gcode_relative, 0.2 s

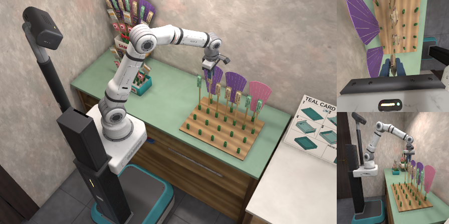R 526 -291 339, 1 -1 -100, -100 2 -1, 17. Base. Camera -595 -819 1566, 50 37 -78, 54 -84 -5

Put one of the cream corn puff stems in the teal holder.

G91 G1 X17.2 Y23.0 Z12.2 A-1.7 B-0.8 C-0.9 S10.7
